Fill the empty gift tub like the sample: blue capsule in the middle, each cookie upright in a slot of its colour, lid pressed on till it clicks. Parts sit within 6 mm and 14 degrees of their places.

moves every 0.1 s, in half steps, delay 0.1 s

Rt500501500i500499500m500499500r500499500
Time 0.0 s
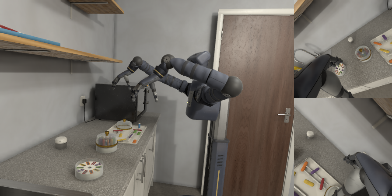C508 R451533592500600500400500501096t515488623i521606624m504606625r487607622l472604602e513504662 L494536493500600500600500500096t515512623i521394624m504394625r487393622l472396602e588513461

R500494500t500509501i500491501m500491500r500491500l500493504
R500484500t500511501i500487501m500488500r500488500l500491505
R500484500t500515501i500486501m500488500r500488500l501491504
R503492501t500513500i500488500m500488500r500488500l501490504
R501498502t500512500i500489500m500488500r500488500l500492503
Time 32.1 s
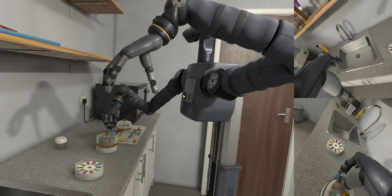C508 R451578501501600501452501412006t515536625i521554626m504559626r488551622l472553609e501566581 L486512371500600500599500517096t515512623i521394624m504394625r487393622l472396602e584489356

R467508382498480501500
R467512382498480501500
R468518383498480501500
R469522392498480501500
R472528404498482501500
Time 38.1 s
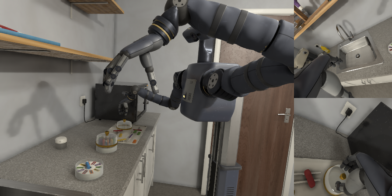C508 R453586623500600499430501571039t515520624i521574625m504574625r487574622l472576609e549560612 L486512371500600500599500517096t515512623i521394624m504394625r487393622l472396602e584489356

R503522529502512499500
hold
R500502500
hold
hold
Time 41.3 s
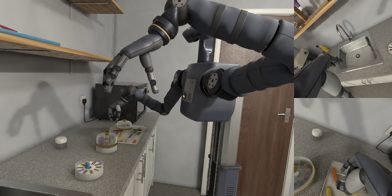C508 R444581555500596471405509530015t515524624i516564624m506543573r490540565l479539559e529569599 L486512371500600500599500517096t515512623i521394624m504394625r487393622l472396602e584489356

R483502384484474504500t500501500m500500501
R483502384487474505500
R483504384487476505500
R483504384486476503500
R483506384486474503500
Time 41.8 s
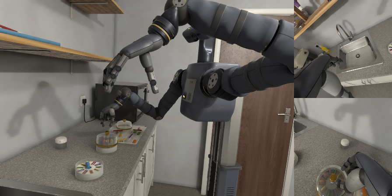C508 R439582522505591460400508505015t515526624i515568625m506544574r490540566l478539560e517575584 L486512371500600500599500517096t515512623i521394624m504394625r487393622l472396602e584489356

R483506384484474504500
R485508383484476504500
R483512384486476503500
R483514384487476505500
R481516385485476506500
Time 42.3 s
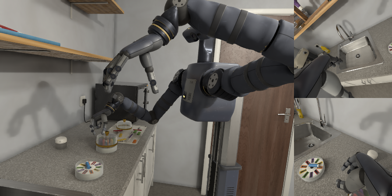C508 R435584490514586450402504480015t515526624i515568625m506544574r490540566l478539560e508577566 L486512371500600500599500517096t515512623i521394624m504394625r487393622l472396602e584489356

R483522388484476504500
R484528396486478503500e464482454
R487532415489480504500e461472479
R489536446493486503500e472478490
R493532473494492500500e490492491
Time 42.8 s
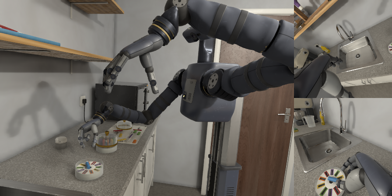C508 R431590461522580445409497459015t515526624i515568625m506544574r490540566l478539560e498573552 L486513371500600500599500517096t515512623i521394624m504394625r487393622l472396602e584489356

R498518490
R500504500498500501500
hold
hold
hold
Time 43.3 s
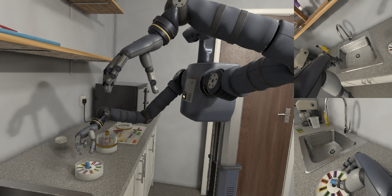C508 R430594457524579443411495455015t515526624i515568625m506544574r490540566l478539560e497572550 L486512371500600500599500517096t515512623i521394624m504394625r487393622l472396602e584489356

hold
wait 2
R503514501
R505528502
R507534501
R504534500
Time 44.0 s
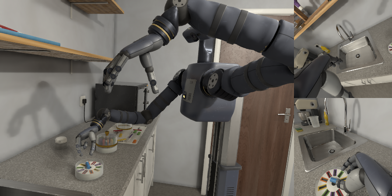C508 R431597457524579444411496455015t515526624i515568625m506544574r490540566l478539560e498573550 L486512371500600500599500517096t515512623i521394624m504394625r487393622l472396602e584489356

R502536499500498500500
R500532500
R500526500500500500500
R502518499t500504500i500498501
R502508499t500505500i500497501
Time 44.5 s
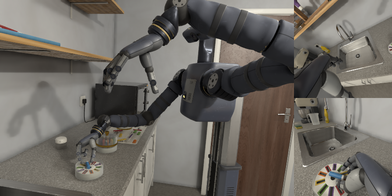C508 R431606457525579444411496455015t515526624i515568625m506544574r490540566l478539560e500575549 L486512371500600500599500517096t515512623i521394624m504394625r487393622l472396602e584489356

Rt500505500i500496500
Rt500499500i500494500
Ri500494500
Ri500494500
Rt500499500i501493500
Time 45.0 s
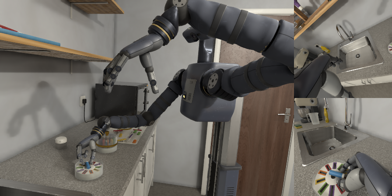C508 R432607457525579444411496455010t515528625i516562626m506544574r490540566l478539560e500575549 L486512371500600500599500517096t515512623i521394624m504394625r487393622l472396602e584489356

R501500502i501494500
Ri501494500
Rt500504500i500496499
Rt500508498i501493497m500500498r500500498l500500498
Rt501513497i502490496m500500497r500500497l501500497
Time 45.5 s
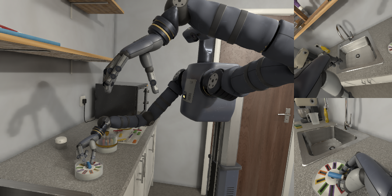C508 R432607457525579443411495455007t515527625i516554626m506544574r490540566l478539560e500575549 L486512371500600500599500517096t515512623i521394624m504394625r487393622l472396602e584489356

R500500500m500500497
R500492500i501490496m500500497r500500497l501501497
R500482500i501489496m500500497r500500497
R500468500m500500497r500500497l500500498
R500458500m500500497r500500497l500500498
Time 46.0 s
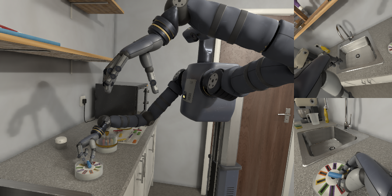C508 R432605457525579444411496455005t515529624i516554625m506544570r490540562l479540556e500575550 L486512371500600500599500517096t515512623i521394624m504394625r487393622l472396602e584489356

R500464500503498501500
R500478500507496506500i502490496m500500497r500501497l500501498
R503482497516490519500
R504478494528486532500m500500497l500501498
R506474493532482537500m500500497r499501499
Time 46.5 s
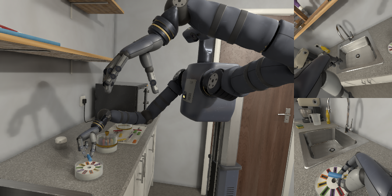C508 R432597457521584449413493451005t515529624i517554625m506544566r491541558l479541553e498573550 L486512371500600500599500517096t515512623i521394624m504394625r487393622l472396602e584489356

R508476493533482539500
R507478491533482539500
R509480490535482538500m500501499r500501499l500501499
R511480489534482536500
R513482488534480536500
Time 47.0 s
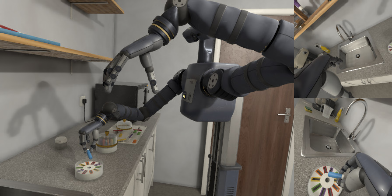C508 R432592456494598480427482434005t515529624i517554625m506544563r490542557l478542551e492568549 L486512371500600500599500517096t515512623i521394624m504394625r487393622l472396602e584489356

R513482488533480539500
R513484488533482539500
R516488485534482536500
R517492482534482536500
R519502484532482537500
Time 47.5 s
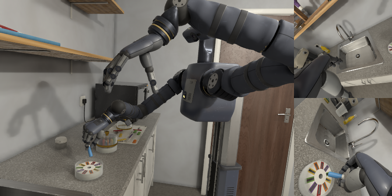C508 R435587454461592507447484417005t515529624i517554625m506545562r490542556l478542551e488564546 L486512371500600500599500517096t515512623i521394624m504394625r487393622l472396602e584489356

R516510487532482537500
R513518490531482535500t502512497i501491497r500501500
R510520492528484532500e494494491
R505516496523488525500
R502512499516492519500
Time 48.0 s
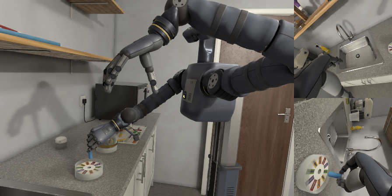C508 R437589451432570522465495406005t515530624i516554626m506545562r490543556l478542551e487562542 L486512371500600500599500517096t515512623i521394624m504394625r487393622l472396602e584489356

R503508501508496510500
R503504501503498503500
hold
hold
R499516498496500500500
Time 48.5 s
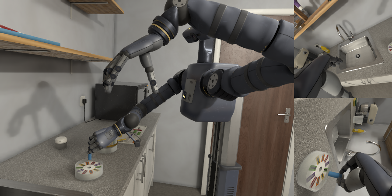C508 R438591451425561524469500405005t515530624i516555626m506545562r490543556l478542551e487562542 L486512371500600500599500517096t515512623i521394624m504394625r487393622l472396602e584489356

R499534496492500501500
R499538498492500501500
R500530500492500501500
R500516500
hold
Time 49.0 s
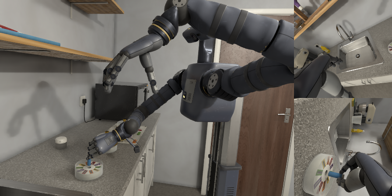C508 R437597450424562521469494405005t515530624i516555626m506545562r490543556l478542551e490566543 L486512371500600500599500517096t515512623i521394624m504394625r487393622l472396602e584489356

R500500500
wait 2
R501502502502500499500
R503504501
R502504499502500499500
R500508500
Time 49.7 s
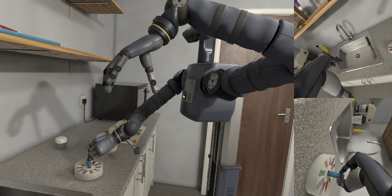C508 R437599450424562521469495405005t515530624i516555626m506545562r490543556l478542551e490566543 L486512371500600500599500517096t515512623i521394624m504394625r487393622l472396602e584489356

R500510500
R500514500
R500518500
R500522500
R500520500
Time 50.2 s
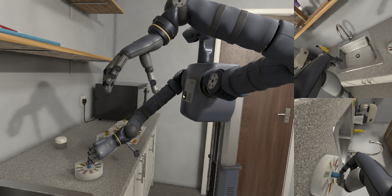C508 R437603450425562521469495405005t515530624i516555626m506545562r490543556l478542551e491567542 L486512371500600500599500517096t515512623i521394624m504394625r487393622l472396602e584489356

R500516500t502508498i501492497
R501510502t501503499i501497499
Rt500499500i500501500
Rt500498500i500502500
Rt500497500i500503500
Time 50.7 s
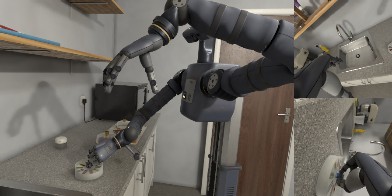C508 R437606450424562521469495405007t515529624i516556626m506545562r490543556l478542551e492568542 L486512371500600500599500517096t515512623i521394624m504394625r487393622l472396602e584489356

Rt500496500i499504500
Ri499509500m500499505r500499502l501498502
Rt500500499m500499504r500498506l500499503
Rt500503500i499505500m500499508r500499504l500499504
Rt500504500m500500505r500499503l500499503
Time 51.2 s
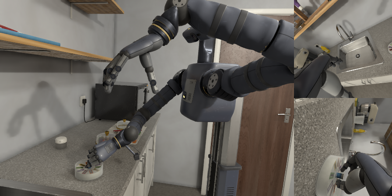C508 R437606450424562521469495405014t515525624i515564626m506544566r490541560l478541553e492568542 L486512371500600500599500517096t515512623i521394624m504394625r487393622l472396602e584489356

R500498500r500500502l501497504
R500488500m500500502l501498503
R500474500m500500502r500500502l501499503
R500458500m500500502r500500502e484482502
R500442500m500500502r500500502e480476504
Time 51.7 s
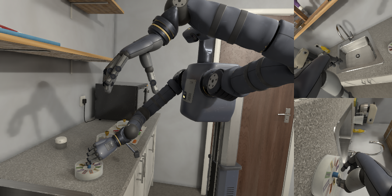C508 R437602450425562521469495405011t515529624i515565626m506544572r490541563l479538558e492567542 L486512371500600500599500517096t515512623i521394624m504394625r487393622l472396602e584489356

R500430500m500500502r500500502l500501501e479474502
R501428502
R500442500r500499501
R500460500
R500478500
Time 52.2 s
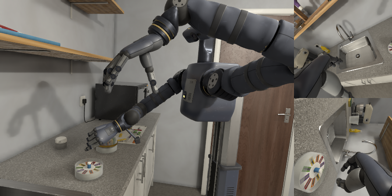C508 R438584450424562521469495405011t515529624i515565626m506544574r490540566l479539559e486561542 L486513371500600500599500517096t515512623i521394624m504394625r487393622l472396602e584489356

hold
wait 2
Rt500499500i500502500m500500501
Rt500490502i500512502m499499510r500499505l500499501
Rt500476502i502525502m498512533r499501525l501497515
Rt500466500i502532499m497541547r497526550l499509538
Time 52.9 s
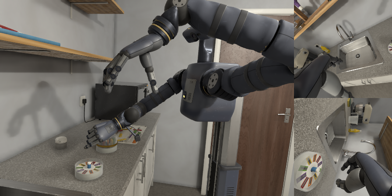C508 R437583450424562521469495405019t515523626i515573627m506543581r490539569l479539560e486560542 L486512371500600500599500517096t515512623i521394624m504394625r487393622l472396602e584489356

Rt500470497i505527496m498555539r496556550l494542546
Rt500481496i505516496m500545517r498557530l492564527
Rm501524502r500538506
Rm500513499r501517498l499525496
Rr500511498l500508497
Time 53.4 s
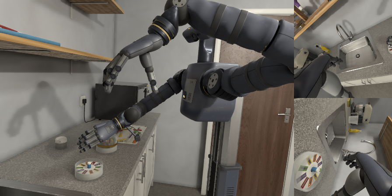C508 R437584450424562521469495405096t515489623i521605624m504600625r487598623l472597605e486560542 L486512371500600500599500517096t515512623i521394624m504394625r487393622l472396602e584489356

hold
Rl500504498
Rr500501500
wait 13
R502494521500506494500t500504501i500497501m500498500r500498500l500499501
R503488546500512489500t500516501i500485501m500489500r500490500l500493504
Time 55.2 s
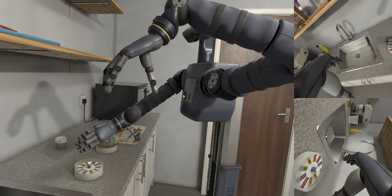C508 R437584450424562521469495405096t515488623i521606624m504606625r487607622l472604602e486560542 L486512371500600500599500517096t515512623i521394624m504394625r487393622l472396602e584489356

R504488574496516484500t500517501i500484501m500487500r500488500l500492504
R506490595493520481500t500514500i500487500m500488500r500489500l500492504e502500570
R508492611492522480500t500514500i500487500m500488500r500489500l501491504
R507494620492524480500t500514500i500487500m500488500r500488500l501492503
R508496622492524480500t500508500i500487500m500488500r500489500l500490502
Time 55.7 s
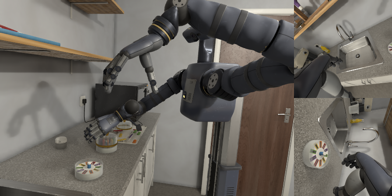C508 R439581471438573529455497411066t515508624i521586625m504590625r487592622l472594607e487561557 L486512371500600500599500517096t515512623i521394624m504394625r487393622l472396602e584489356

R508496622489524478500t500504500i500495500m500488500r500488500l500487501
R508496622487524479500t500502500i500496500m500495500r500495500l500489500
R508498622488524481500m500495500r500495500l500497499e538478599
R509498624489522483500t500503500i500499500r500496500l500498499e543468601
R509498624489522483500t500501500i500499500m500499500e552464602
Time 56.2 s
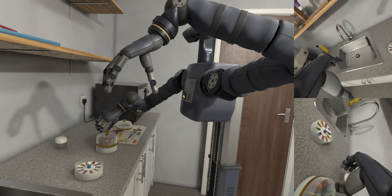C508 R443581507462587531434498425042t515518624i521574625m504575625r487577622l473578609e498557589 L486512371500600500599500517096t515512623i521394624m504394625r487393622l472396602e584489356

R508500622487522484500t500506500i500496500m500498500l500498500e559456599
R508500622485522484500t500501500i500499500m500499500
R509502624486524486500t500505500i500498500m500498500
R511502623487524488500t500498500i500503500m500501500
R511502623487522490500i500502500m500501500
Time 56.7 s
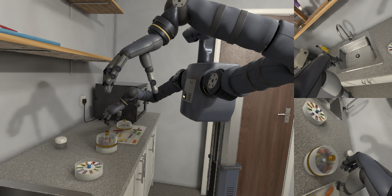C508 R446581537479594526421499438036t515521624i521572625m504573625r487574622l473576609e513545610 L486512371500600500599500517096t515512623i521394624m504394625r487393622l472396602e584489356

R509502624485522491500
R509502624486524493500t500499500
R509502624487524494500
R511504623487524494500
R511504623487526494500
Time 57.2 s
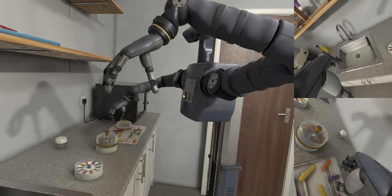C508 R449582570491598516410499457039t515520624i521573625m504574625r487574622l473576609e532514626 L486512371500600500599500517096t515512623i521394624m504394625r487393622l472396602e584489356

R511506623488526496500e530410494
R511508623490526497500e525432492
R511508623490526497500e513446490
R511510623490526497500e502454488
R510512615490526497500e500476494
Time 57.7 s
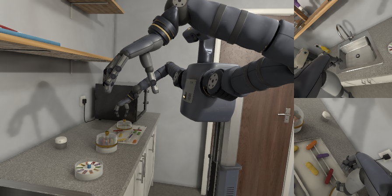C508 R453584603497600506402499480039t515520624i521573625m504574625r487574622l473576609e539490625 L486512371500600500599500517096t515512623i521394624m504394625r487393622l472396602e584489356

R510514604493524499500
R507514581495518498500
R505516556497514497500
R503512529
R501504508500502500500
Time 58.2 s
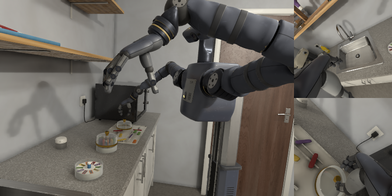C508 R455588628500600500400500499039t515520624i521573625m504574625r487574622l473576609e542491626 L486512371500600500599500517096t515512623i521394624m504394625r487393622l472396602e584489356

hold
hold
hold
hold
R501514502
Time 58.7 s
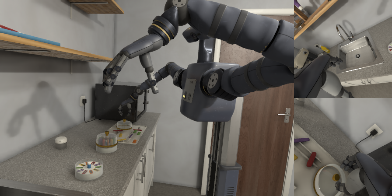C508 R455588628500600500400500500039t515520624i521573625m504574625r487574622l473576609e542491626 L486513371500600500599500517096t515512623i521394624m504394625r487393622l472396602e584489356

R501528504
R501534502
R499532503
R500534500
R501532502
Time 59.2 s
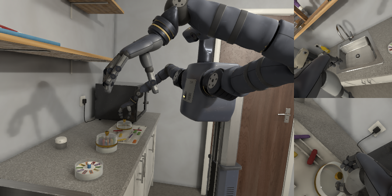C508 R455595629500600500400500500039t515520624i521573625m504574625r487574622l473576609e540496626 L486512371500600500599500517096t515512623i521394624m504394625r487393622l472396602e584489356

R502526499
R502520499t500504500i500496500m500496500r500495500l500495500
R500510500t500505500m500495500r500494500
Ri500496500m500495500r500494500l500495500
Rt500504500i500495500m500495500r500494500l500495500
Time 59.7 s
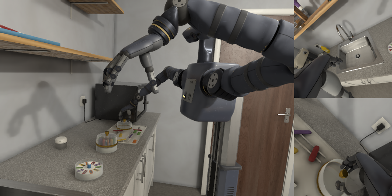C508 R455601629500600500400500500034t515522624i521571625m504571625r487570622l472573609e538500627 L486512371500600500599500517096t515512623i521394624m504394625r487393622l472396602e584489356

Rt500504500m500495500r500494500l500495500
Ri500495500m500495500r500494500l500495500
Rt500504500i500495500m500495500r500494500l500495500
Rt500504500i500495500m500495500r500494500l500495500
Rt500504500i500495500m500495500r500494500l500495500
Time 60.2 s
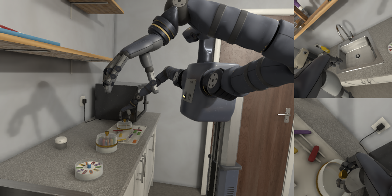C508 R455601629500600500400500500022t515527624i521564625m504564625r487561622l472565609e538500627 L486512371500600500599500517096t515512623i521394624m504394625r487393622l472396602e584489356

Rt500499500i500495500m500500499r500494500l500495500
Rt500502499i500499499m500499499r500498500l500496500
Rt500507498i500498499m500498499
Rt501512498i500498499m500497500
Rt501509498
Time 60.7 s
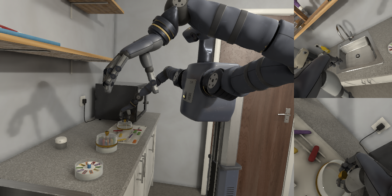C508 R455601629500600500400500500018t515528624i521561625m504562625r487555622l472558609e538500627 L486512371500600500599500517096t515512623i521394624m504394625r487393622l472396602e584489356

Rt500507499i500496499m500496499e507506501
hold
Re510510503
hold
R500496500
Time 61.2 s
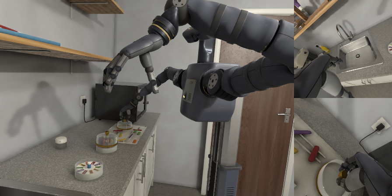C508 R455601629500600500400500500016t515530625i522561625m503562626r487555622l472558609e540501627 L486512371500600500599500517096t515512623i521394624m504394625r487393622l472396602e584489356

R500490500
R500474500e513492501
R500460500
R501444497
R499432492
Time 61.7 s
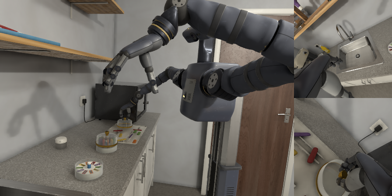C508 R455596629500600500400500500016t515530625i522561625m503562626r487555622l472558609e542499627 L486512371500600500599500517096t515512623i521394624m504394625r487393622l472396602e584489356

R492418475
R487404451500502500500
R482404428
R477416410499504498500
R471430397t500508498i499496499
